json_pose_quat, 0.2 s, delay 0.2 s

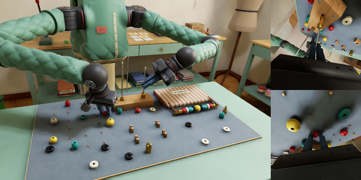R 755 -217 27, -27 23 -94, -64 -76 0, 22. L 766 -46 128, -12 -84 -52, 93 8 -35, 5. Camera 1409 -411 500, -79 39 -48, 43 90 4
{"right": {"position": [0.755, -0.217, 0.027], "rotation": [0.061, -0.924, 0.338, 0.169], "gripper": 0.022}, "left": {"position": [0.766, -0.046, 0.128], "rotation": [0.235, 0.526, 0.697, -0.427], "gripper": 0.005}}

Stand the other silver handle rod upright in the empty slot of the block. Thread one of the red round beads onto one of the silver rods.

{"right": {"position": [0.755, -0.218, 0.027], "gripper": 0.020}, "left": {"position": [0.743, -0.034, 0.129], "rotation": [0.352, 0.563, 0.632, -0.399]}}
